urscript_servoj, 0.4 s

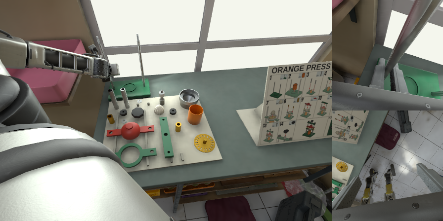R joints 124 34 -109 74 -63 98 -143, 507 -210 406, 0 0 -100, 0 -100 0, 110. L joints 83 91 -118 92 19 -45 -75, 390 669 117, 45 64 -62, 82 -58 0, 12. Torso joints 472. Base. Head 41 48. Camera 102 54 544, 50 44 -74, 66 -75 0
servoj([2.1645, 0.5851, -1.9106, 1.2890, -1.1045, 1.7118, -2.4883]) # right
rq_move(0) # right
servoj([1.4455, 1.5932, -2.0661, 1.6124, 0.3317, -0.7775, -1.3083]) # left
rq_move(227) # left
set_torso([0.472])
set_base([0.000, 0.000, 0.0000])
set_head([0.7220, 0.8370])

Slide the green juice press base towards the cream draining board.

servoj([2.1668, 0.5942, -1.9109, 1.3006, -1.1056, 1.7091, -2.4859]) # right
servoj([1.4494, 1.6129, -2.0575, 1.6229, 0.3142, -0.7937, -1.3037]) # left
rq_move(255) # left
set_base([0.000, 0.000, 0.0003])
